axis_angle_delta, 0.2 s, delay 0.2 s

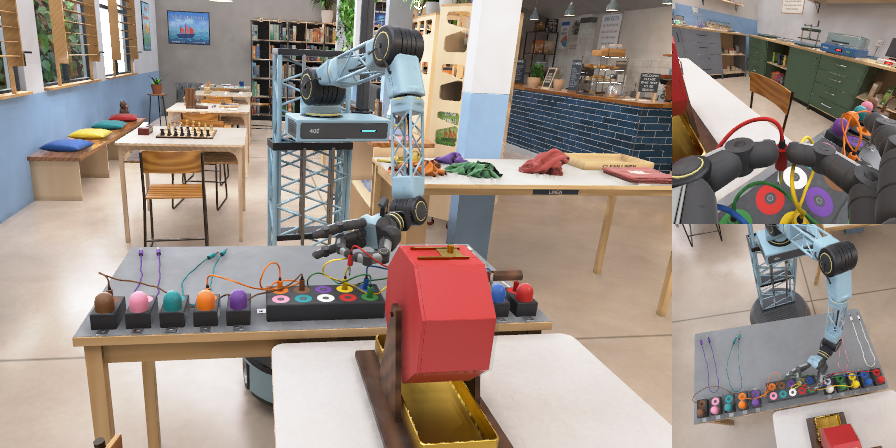R 864 -147 153, 56 -80 -21, -80 -59 10, 6, tips 0 -18 157, 30 94 176, 0 12 160, -30 95 176. Base. Camera 1984 -549 614, -91 29 -31, 30 95 4

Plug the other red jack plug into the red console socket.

position: 0.6 -0.1 -4.0; rotation: -0.02 -1.00 -0.07 3.3; gripper: 0.0; thumb: 0.0 0.5 -0.2; index: 0.0 0.0 0.0; middle: 0.0 -0.8 -0.4; ring: 0.0 -0.1 0.1
base: 0.0 0.0 0.0
